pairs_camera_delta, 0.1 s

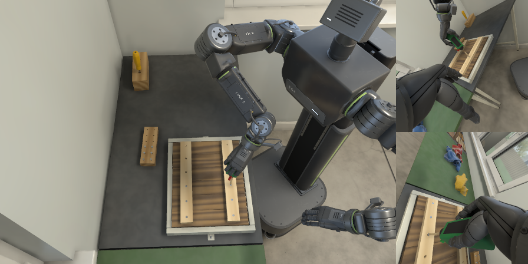R 130 129 1102, -15 44 88, -55 71 -45, 37, tips 11 2 104, 19 51 107, 2 53 108, -12 53 104, -28 45 93. L 376 272 985, 0 54 84, 88 40 -25, 81, tips 13 10 103, 18 -89 104, 3 -90 105, -11 -90 102, -24 -88 86. Base. Camera 1993, 0 -54 -84

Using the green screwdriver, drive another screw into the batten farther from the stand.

R: position x=-1 y=+5 z=+11 rotation rx=+0.3 ry=+0.6 rz=+0.3 grip=-15 thumb thumb_x=+3 thumb_y=+16 thumb_z=-1 index index_x=-2 index_y=-10 index_z=-2 middle middle_x=+0 middle_y=-7 middle_z=-2 ring ring_x=+1 ring_y=-8 ring_z=-3 little little_x=+5 little_y=-1 little_z=+0 | L: position x=-1 y=+1 z=+0 rotation rx=+0.0 ry=+0.1 rz=+0.0 | base forward=+0 left=+0 turn_left=+0.0
